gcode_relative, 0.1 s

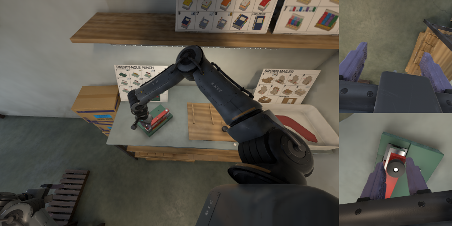R 523 -248 112, 0 0 -100, 95 31 0, 36. L 603 303 151, 0 0 -100, 58 -82 0, 94. Base. Camera 199 -57 810, 30 -44 -85, -82 -57 0

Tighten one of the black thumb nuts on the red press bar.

T1 G91 G1 X0.0 Y0.0 Z0.0 A0.0 B0.0 C0.0 S22.8
